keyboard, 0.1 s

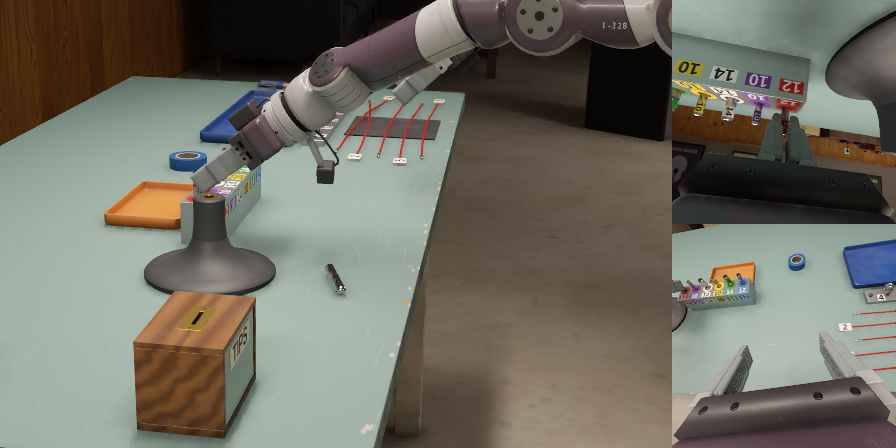R 109 318 1645, -71 70 4, 5 0 100, 94. L -162 389 1365, -77 62 14, -18 0 -98, 11. Camera 1296, 1 31 95, 100 -2 0

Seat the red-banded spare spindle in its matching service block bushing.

L> d1 f2 w1 x11
